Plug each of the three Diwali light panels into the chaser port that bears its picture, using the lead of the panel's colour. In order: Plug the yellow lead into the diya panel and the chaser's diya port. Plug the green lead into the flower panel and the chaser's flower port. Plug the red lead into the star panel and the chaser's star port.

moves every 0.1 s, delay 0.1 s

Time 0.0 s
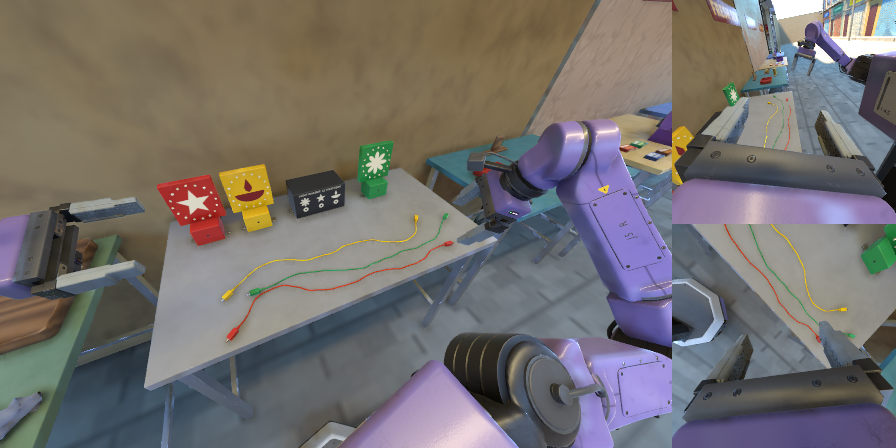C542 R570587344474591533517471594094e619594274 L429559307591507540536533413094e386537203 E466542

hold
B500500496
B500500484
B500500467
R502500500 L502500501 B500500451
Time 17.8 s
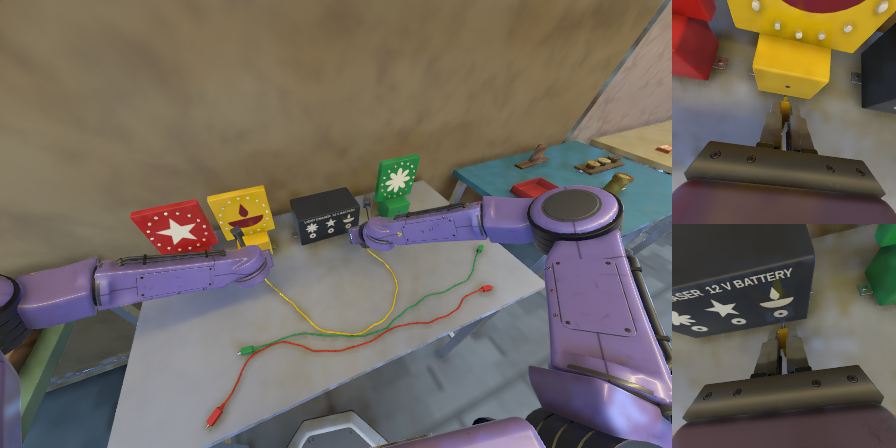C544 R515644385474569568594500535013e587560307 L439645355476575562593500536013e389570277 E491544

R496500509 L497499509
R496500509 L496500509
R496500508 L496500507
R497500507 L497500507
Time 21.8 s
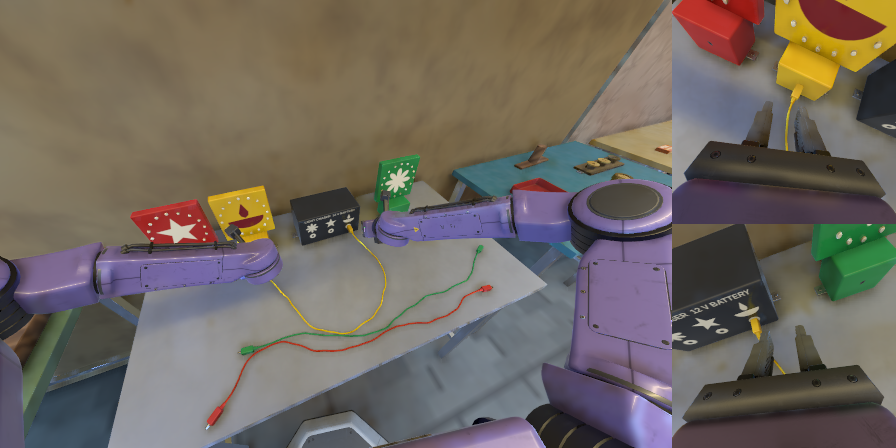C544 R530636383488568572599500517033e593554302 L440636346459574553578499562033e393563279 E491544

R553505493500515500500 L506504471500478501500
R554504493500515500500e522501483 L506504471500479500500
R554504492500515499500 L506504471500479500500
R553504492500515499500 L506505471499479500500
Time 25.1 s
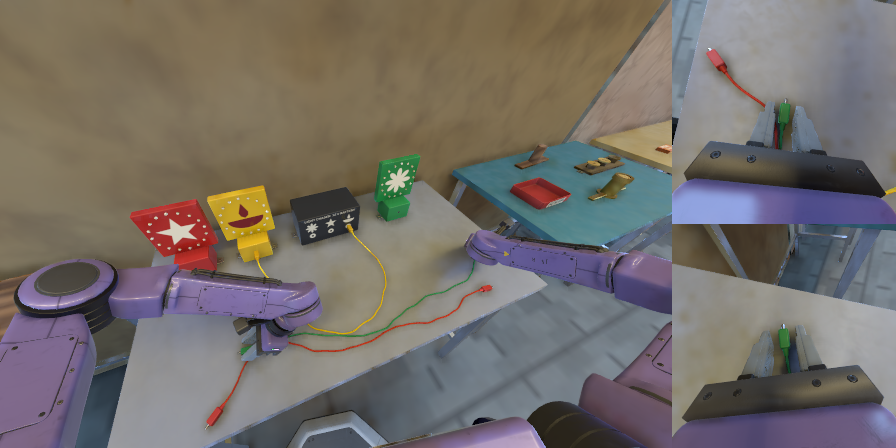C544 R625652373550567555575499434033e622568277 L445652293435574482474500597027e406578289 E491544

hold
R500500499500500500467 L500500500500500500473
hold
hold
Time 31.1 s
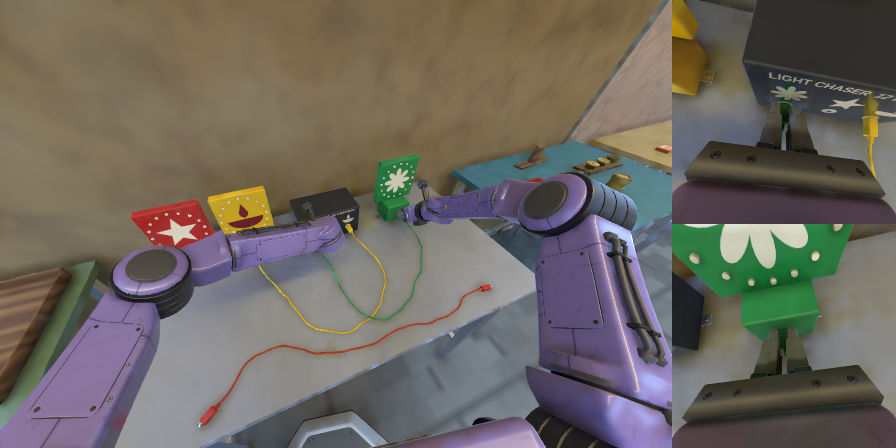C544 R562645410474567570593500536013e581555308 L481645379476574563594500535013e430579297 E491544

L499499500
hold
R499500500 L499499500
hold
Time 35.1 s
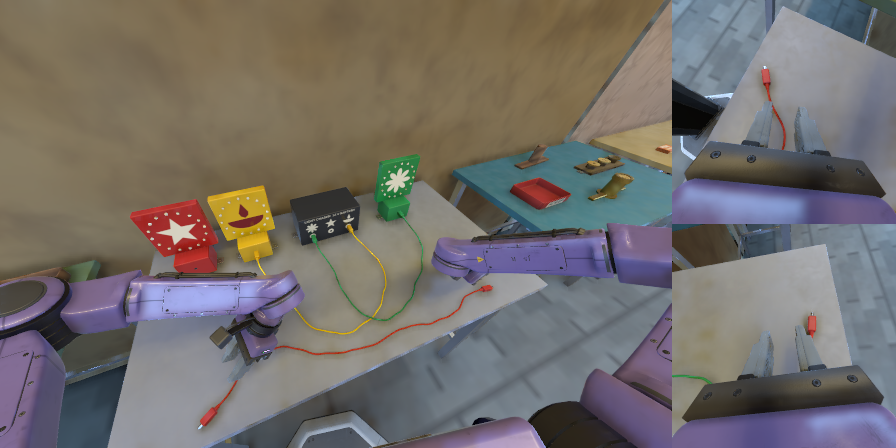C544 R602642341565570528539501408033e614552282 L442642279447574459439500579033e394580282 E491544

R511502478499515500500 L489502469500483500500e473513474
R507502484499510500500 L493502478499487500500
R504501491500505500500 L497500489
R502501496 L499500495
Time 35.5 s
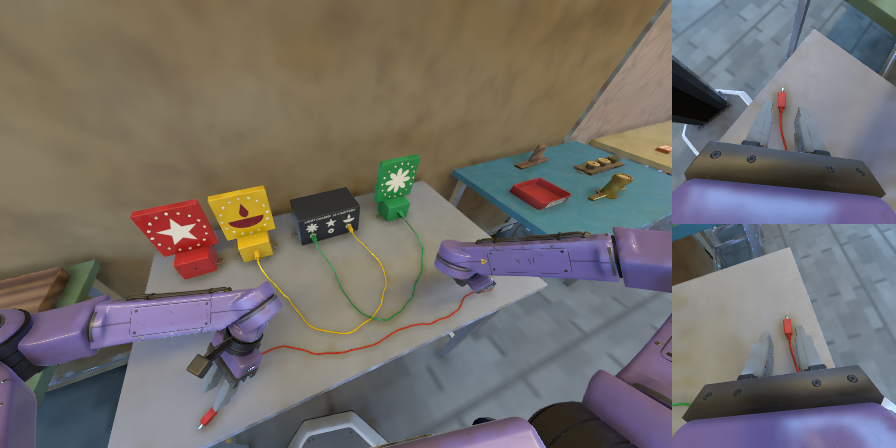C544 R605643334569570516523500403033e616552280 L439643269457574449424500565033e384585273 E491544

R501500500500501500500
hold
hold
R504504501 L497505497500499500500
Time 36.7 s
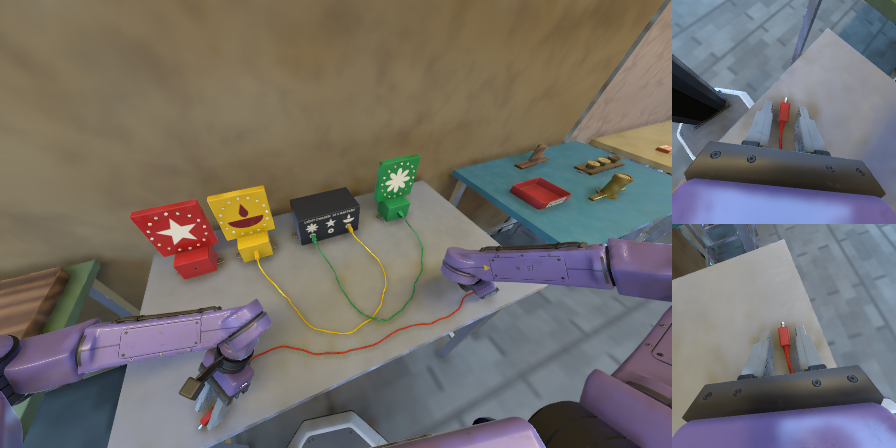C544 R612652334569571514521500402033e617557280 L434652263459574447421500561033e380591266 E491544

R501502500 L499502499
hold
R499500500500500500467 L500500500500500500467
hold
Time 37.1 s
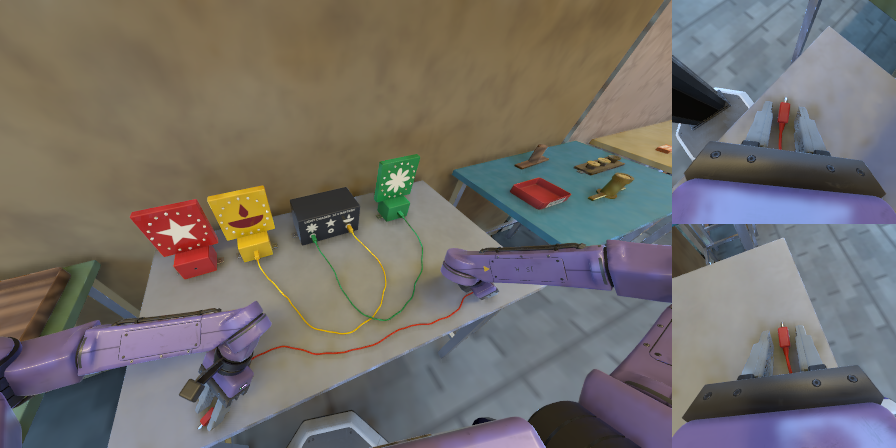C544 R612653335569571515521500402033e618558281 L434653263459574447420500561031e379592266 E491544

hold
hold
hold
hold
R498493501500498500500 L499493501500503500500
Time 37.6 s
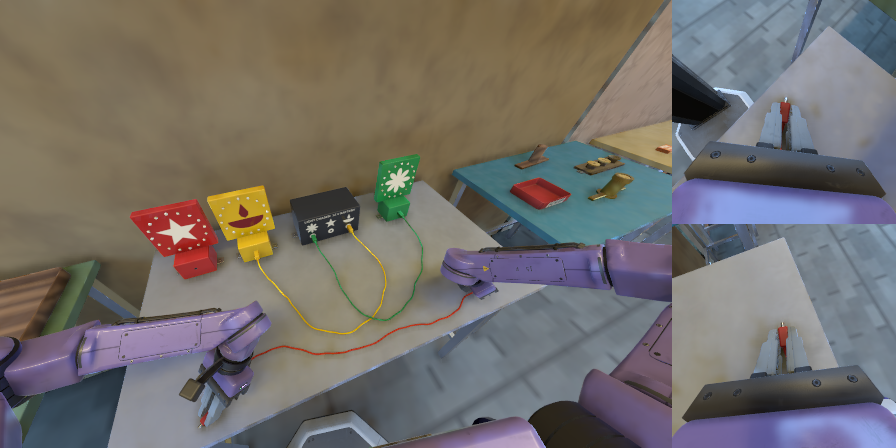C544 R612653335569571514521500402013e617558281 L434653263459574447420500561013e379591266 E491544

R495485503500494500500 L497485504500507500500
R488477506500489500500 L494478509500513500500
R481474510500486500500 L490475513500517500500
R470478515500483499500 L487478518500520500500
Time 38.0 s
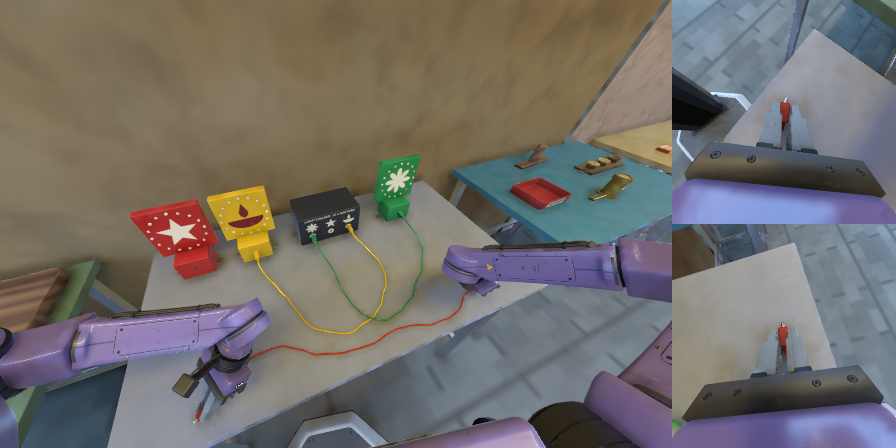C544 R609647336567571521530500404013e618556279 L433647265454575452427500569013e380587267 E491544

R462486519500482499500 L486484522500521500500
R456492521500482500500e481490520 L485490525500522500500
R454495523500482501500 L484493526500522501500
R453495523500482501500 L484495526500521501500
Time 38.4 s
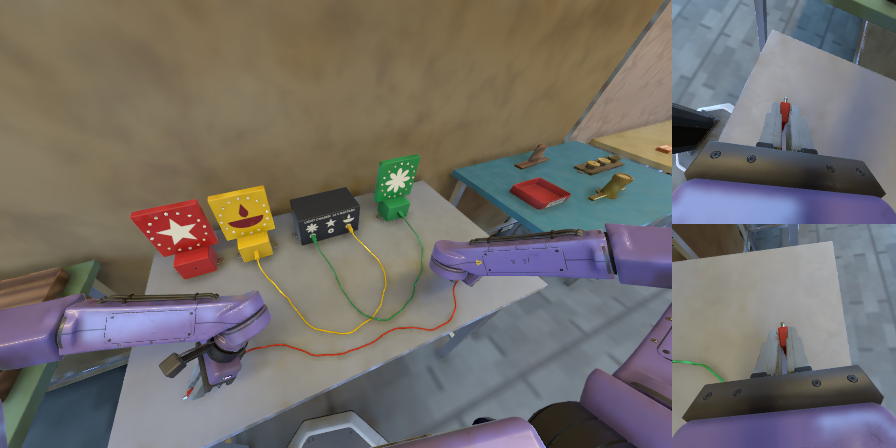C544 R596642343562570535550500413013e614551282 L427642273443575466448500586013e382576270 E491544

R454495522500482501500 L485495526500521500500
R454495521500482500500 L485496526500521500500
R454496520500481500500 L485496526500522500500
R453497519500481500500 L486496526501522500500
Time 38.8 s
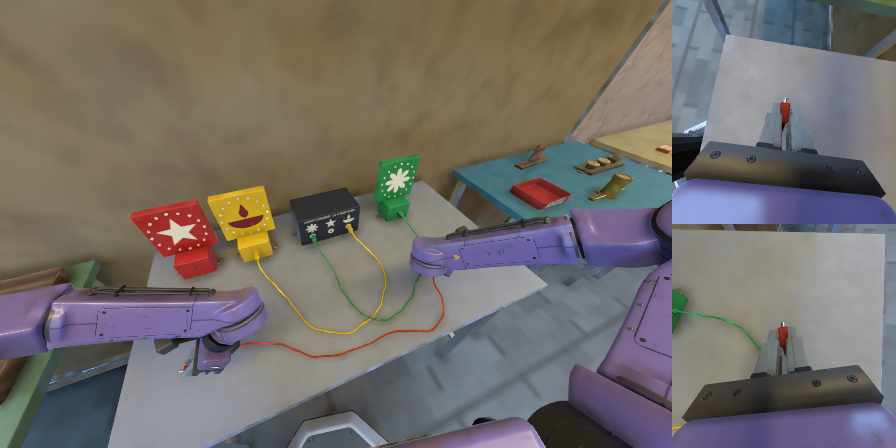C544 R579640351552571548568499427013e606549289 L422640283436574482473500596013e383568270 E491544

R454497518500481501500 L486496526501522500500
R454497517500482501500 L486497526501521500500
R455497516500482501500 L486498525500521500500
R455498515500482501500 L487498526500521500500
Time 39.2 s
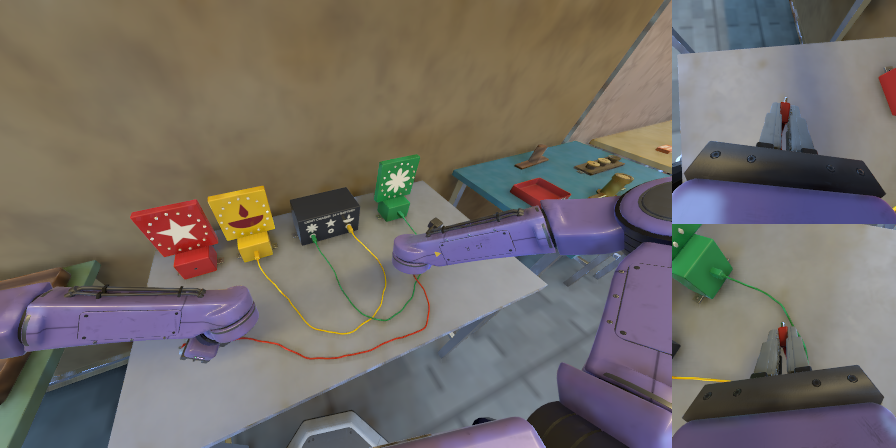C544 R561639358539571559583499445013e600548295 L416639293433575501501500600013e382563268 E491544

R455499513500481500500 L487499526500522500500
R455500511500481500500 L487499527500522500500
R455500510500482500500 L487499526501522500500
R456500508500482501500 L488500526501521500500
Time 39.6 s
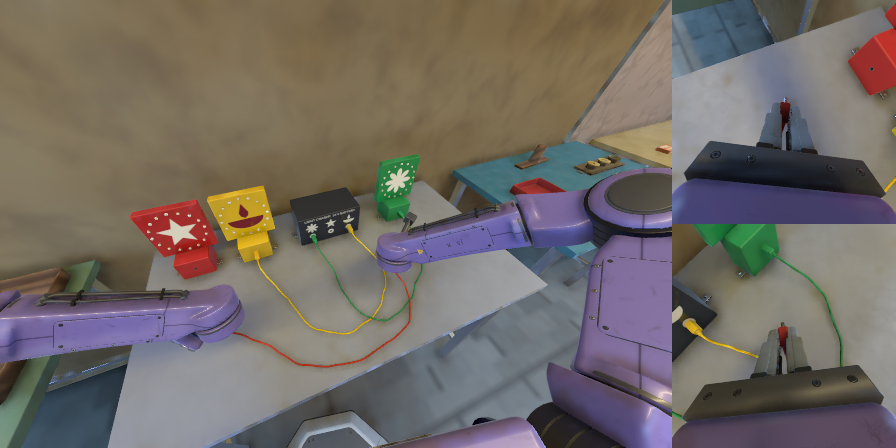C544 R545639363525571566594499466013e593549299 L412639303436575518528501596013e378561262 E491544

R457501507500482501500 L488501525501521500500
R457502506500482501500 L488502525500521500500
R457503505500482500500 L488501524500522500500
R457502505500482500500e484503508 L488502523500522500500
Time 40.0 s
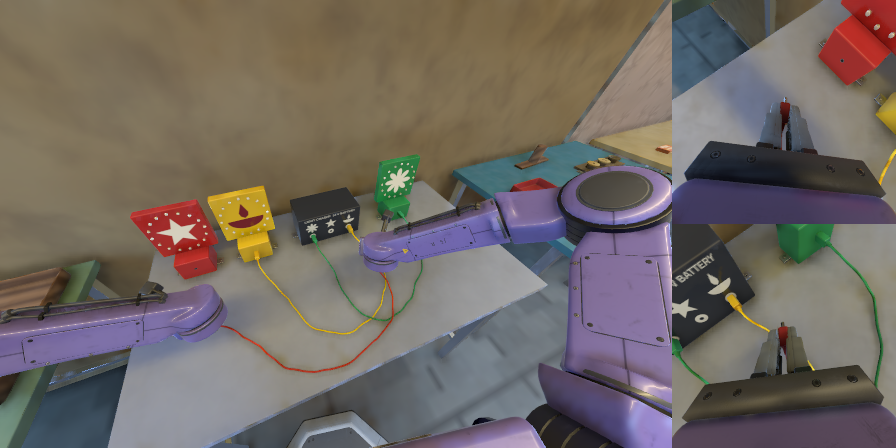C544 R529639366509571570599499488013e588550303 L407639312443575535553500585013e374562255 E491544

R457502504500481500500e485502507 L488502523501522500500
R459502505500482501500 L488503524501521500500
R461504506500483501500 L488503525501521500500
R465506511500484501500 L488505528500521500500
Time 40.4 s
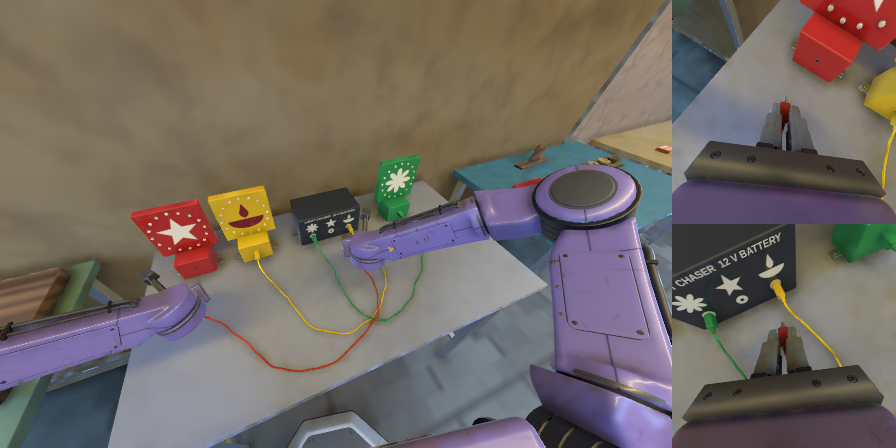C544 R513640368493571570599499511013e582551306 L403640321455574549574500567013e369566245 E491544

R470508515500485500500 L488506530500521500500
R476508520500487500500 L488509532500520500500
R482509522500489500500 L489510532501518499500
R488508520500492501500 L492509526501513499500
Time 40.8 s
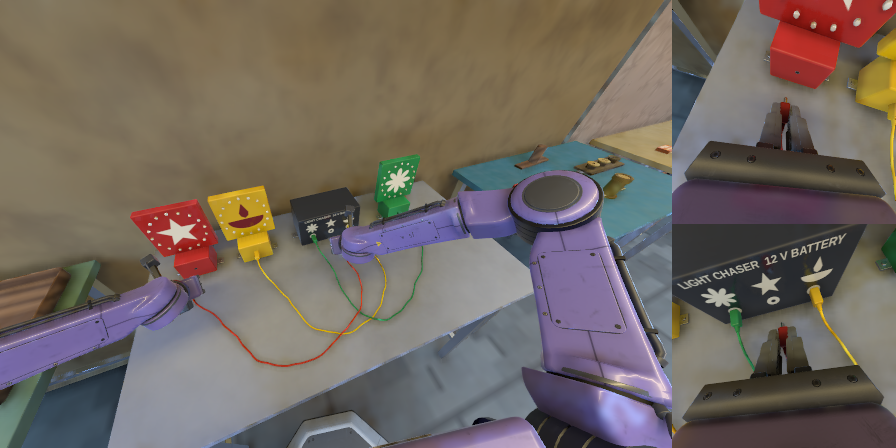C544 R502643373480571567596499529013e577555309 L398643332469575559589501546013e367570239 E491544

R493506515501494501500 L495507519500509500500
R498503508 L498504510500504500500
R500501503
hold
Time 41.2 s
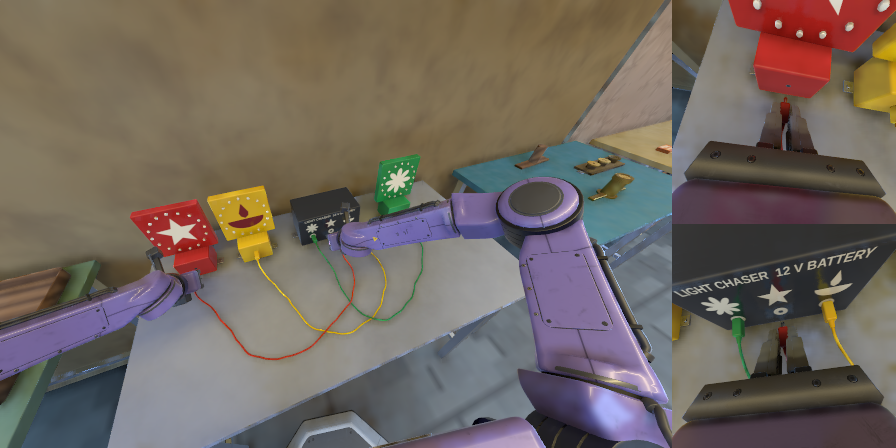C544 R499645378475571566593500535013e575559311 L396645339476574562593500536013e367571240 E491544

hold
hold
R499500503499500500500 L499500504
R497499507 L498500508
R496499509 L497500510500501500500
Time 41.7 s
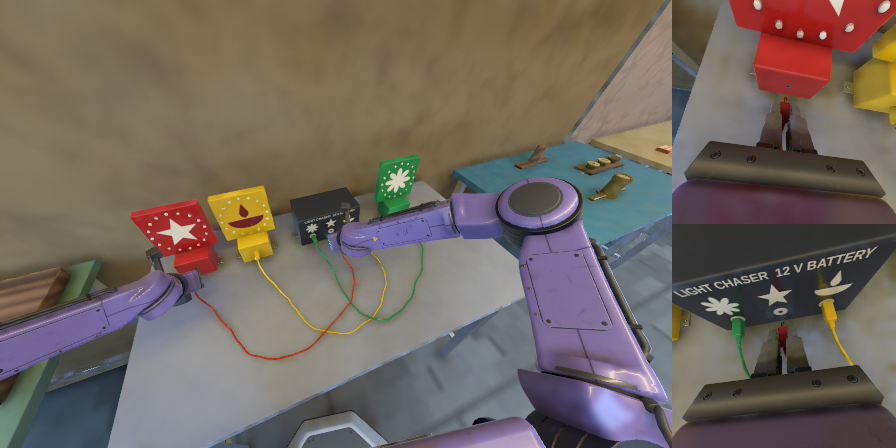C544 R499645379475571566594500535013e575559311 L396645339476574562593500536013e367571240 E491544

R496499509 L497500509
R497500508 L496500507
R498500507 L497499507
R498500507 L497499507
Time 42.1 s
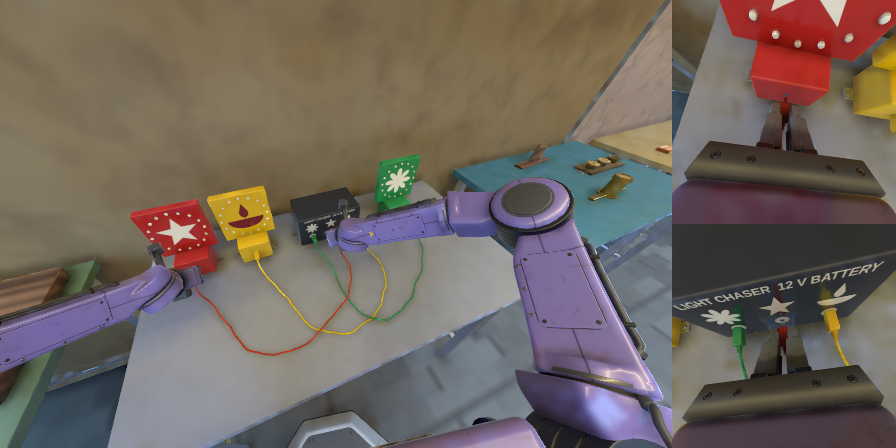C544 R498645382475571565593500536013e573560312 L395645342477574563594500535013e368570243 E491544

R497500508 L497500508
R496500510501500500500 L496500511501500501500
R496501512502500500500 L495501513
R495501514 L494501514502500501500
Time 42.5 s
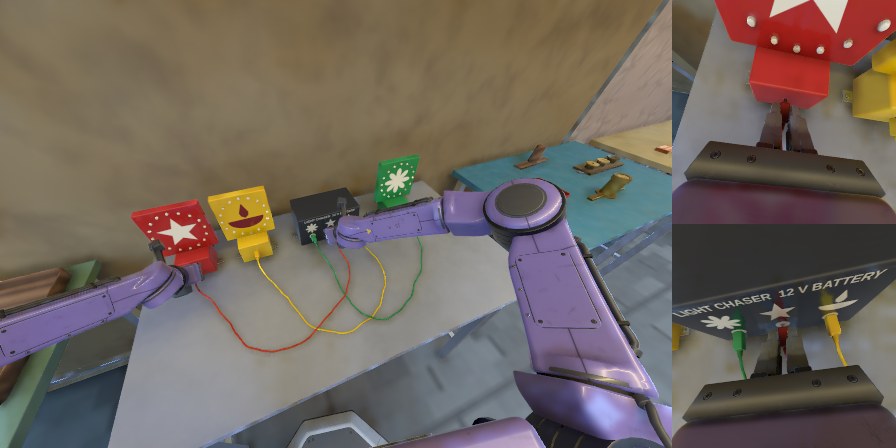C544 R497645385475572565594500535013e571560313 L394645345477575562594500535013e368569246 E491544

R494501517503500501500 L493502517503500501500
R493502518 L492502519
R493502519 L491502521504500502500
R492502521503500501500 L491502521
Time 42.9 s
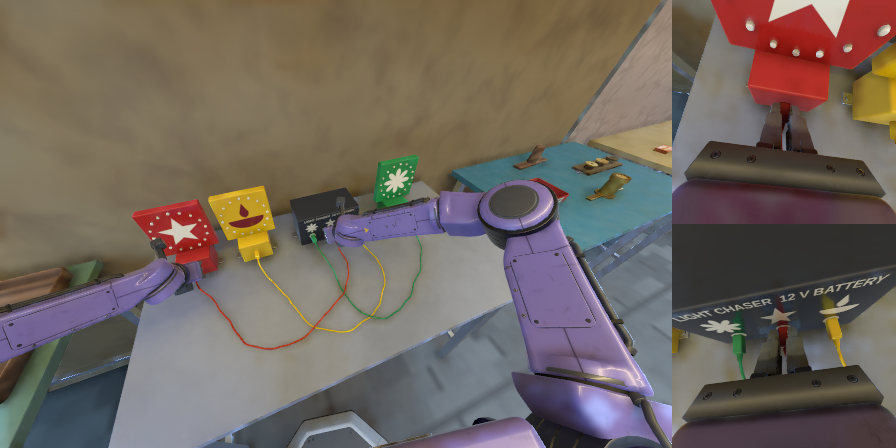C544 R496645387475571566594500535013e569562315 L393645348477575562593500536013e368569249 E491544

hold
R493502518 L493502517503500501500
R495501514502500501500 L494501513
R497501508 L496501508502500500500
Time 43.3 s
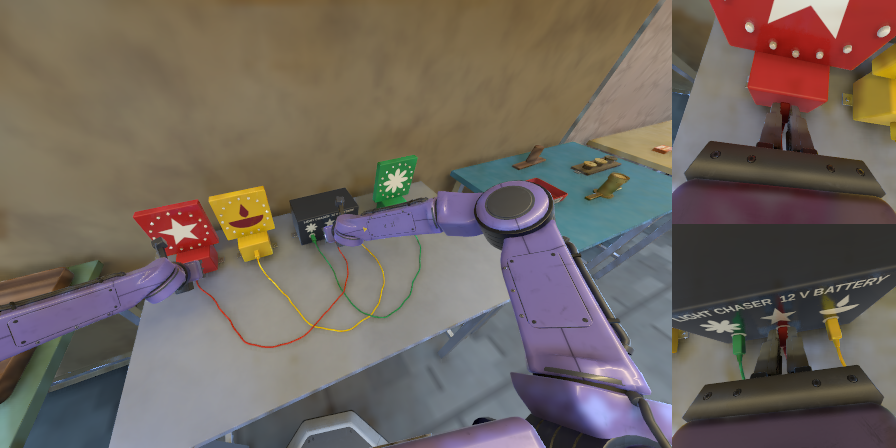C544 R496645388476571566594499535013e568562316 L393646348476575562593500535013e368569251 E491544

R499500504501500501500 L498501503501500500500
R500500501500500501500 L499501500
R501500499 L500500498500500500500
R501500499500500500500
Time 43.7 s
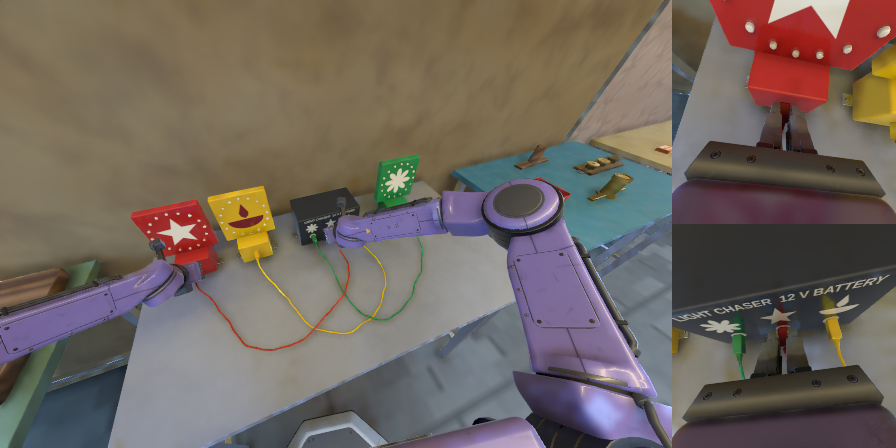C544 R497645385475571565593500536013e571560312 L394645345476574562594500535013e368569245 E491544

hold
hold
R501500499500500500517 L500500498500500500517
hold
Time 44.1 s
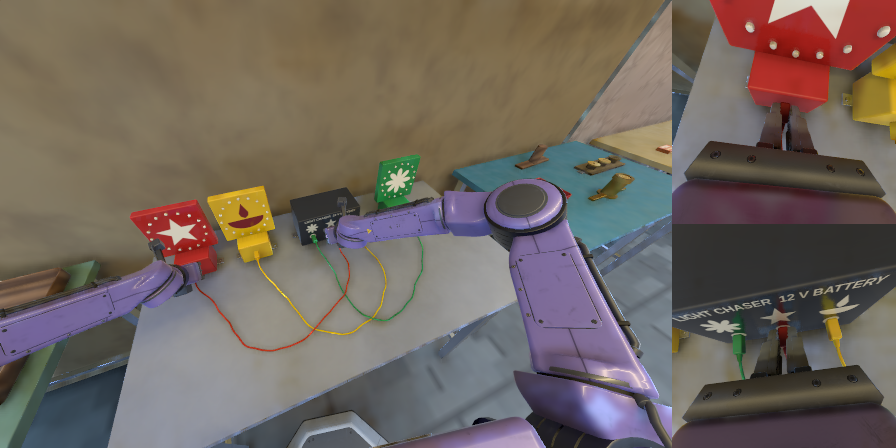C544 R497645384475571565593500536013e572560312 L394645345477574563594500535013e369569244 E491544

hold
hold
R500499500 L500499500
R501494496 L501493497
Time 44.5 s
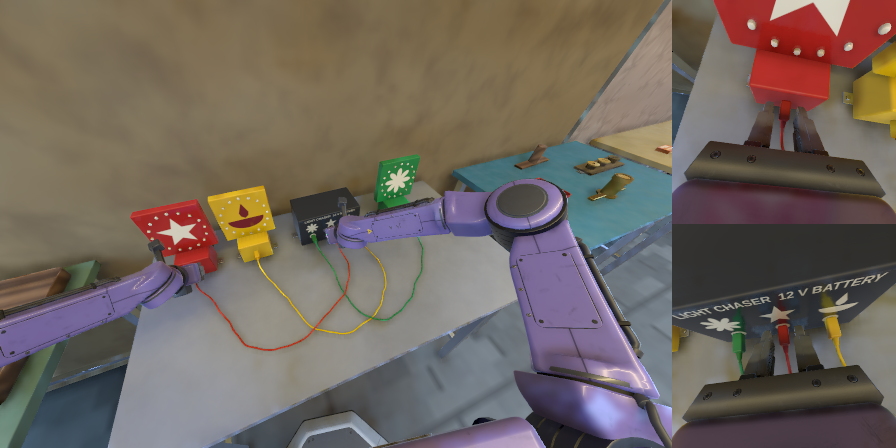C544 R497645384475571565593500536030e572560312 L394645344477574563594500535030e368569244 E491544

R503486491 L503485492
R509474483 L506473482
R514465475500500500540e521470484 L507465473500500500540
R521462470500500500540 L506462464500500500540
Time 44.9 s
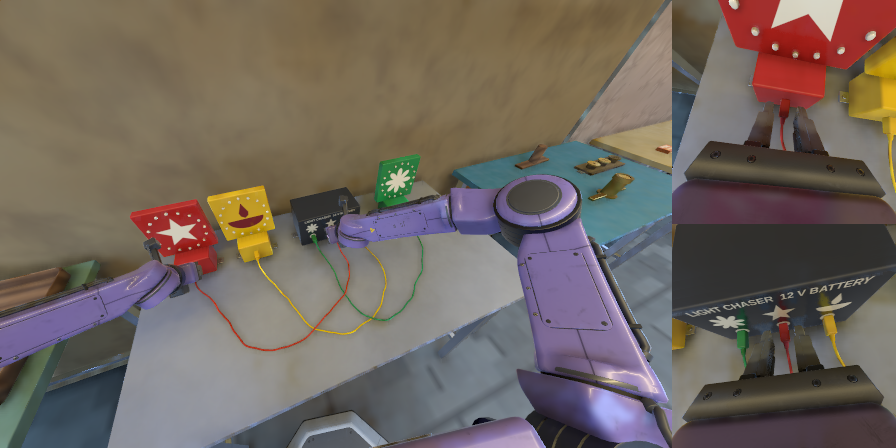C544 R499640381475571565593500536030e575557310 L395641341477574563594500535030e368569240 E491544

R525464467499500500540 L504465459500500500540
R528467466499500499524 L502468456500500500525
R528470467 L502471457
R523476474 L501477464
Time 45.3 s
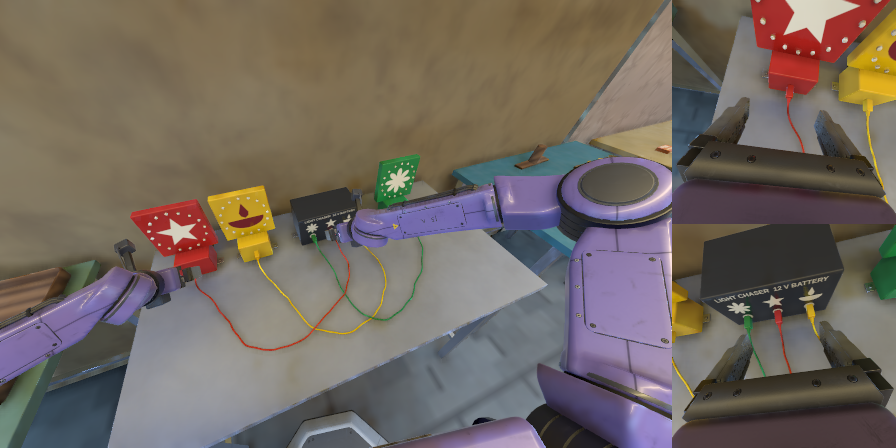C544 R507627370475572565593500536094e586546302 L397627328477574563594499535094e365577223 E491544

R517483481 L500484474
R509491490 L500492486
hold
hold
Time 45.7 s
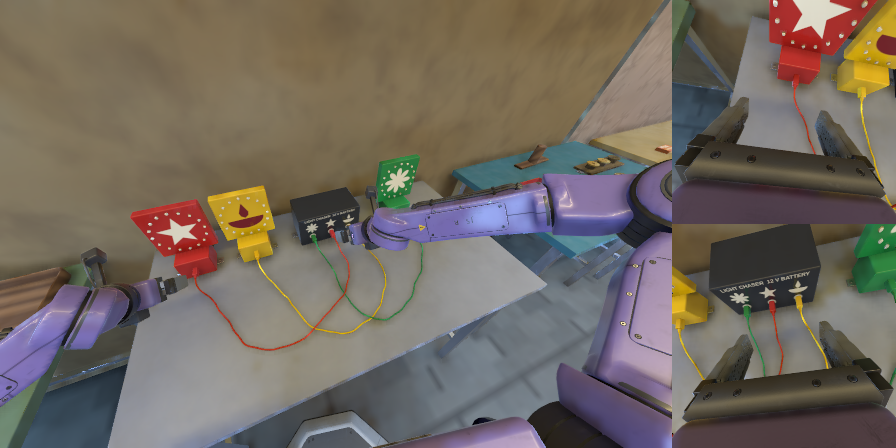C544 R514620362475572565593500536094e595542295 L397620317477574563594499535094e366588211 E491544

hold
hold
R500500500
hold
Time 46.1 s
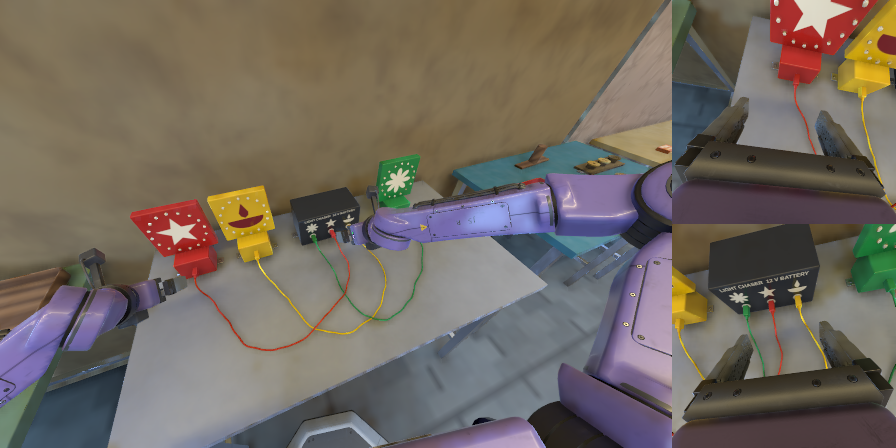C544 R514620361475572565593500536094e595542294 L397620317477574563594500535094e366588211 E491544

hold
hold
hold
hold
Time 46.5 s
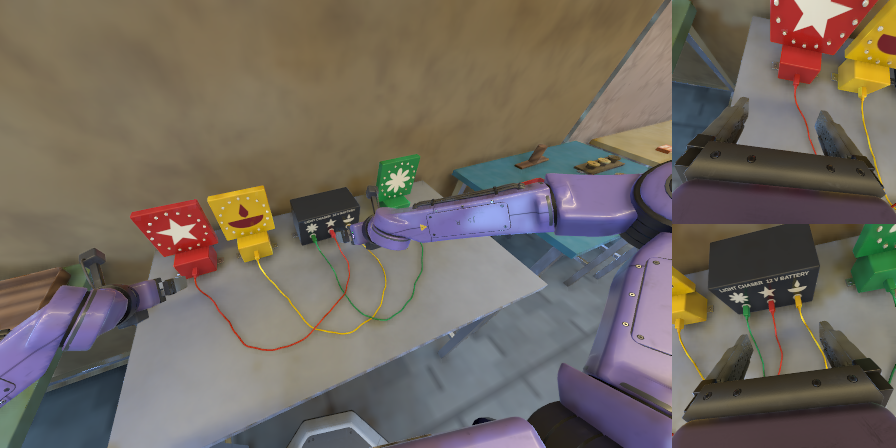C544 R514620362475572565593500536094e595542294 L397620317477574563594500535094e366588211 E491544

hold
hold
hold
hold
